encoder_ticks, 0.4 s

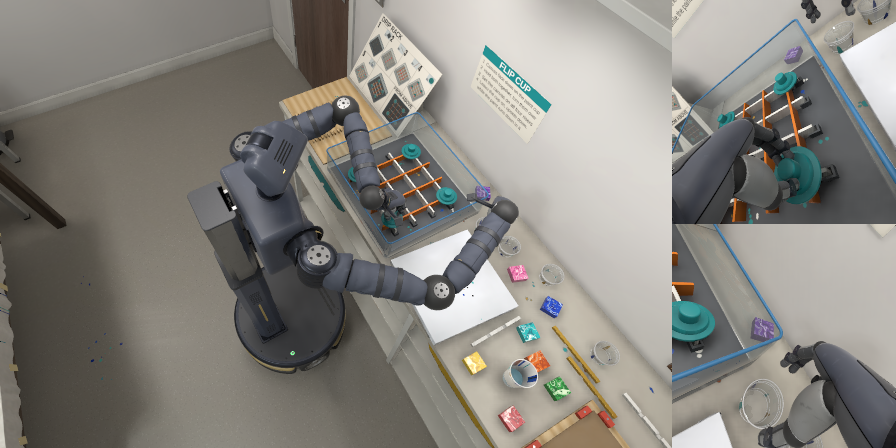R joints 82 45 -72 67 85 -63 -9, 695 -294 94, 0 0 -100, 88 47 0, 82, tips 15 -1 124, 24 95 125, 7 95 126, -10 40 66, -21 39 59. L joints 102 -5 -97 105 67 -99 119, 418 -113 83, 0 2 -100, -98 -17 -1, 20, tips 15 -29 125, 24 -65 125, 6 -64 126, -10 -43 56, -22 -42 51. Torso joints 630. Base. Camera -105 -642 1274, 24 43 -87, 87 -50 0
2980,2560,1234,2811,3017,1335,1947,82,15,-1,124,24,95,125,7,95,126,-10,40,66,-21,39,59,3207,1989,940,3246,2812,927,3405,20,15,-29,125,24,-65,125,6,-64,126,-10,-43,56,-22,-42,51,630,0,0,2048

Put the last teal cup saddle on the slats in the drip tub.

2960,2556,1230,2804,3011,1359,1941,82,15,-2,125,24,96,125,7,96,126,-10,40,66,-21,39,59,3135,1990,949,3246,2745,895,3395,6,16,-43,121,23,-59,124,6,-57,123,-10,-43,56,-21,-41,51,628,0,0,2048
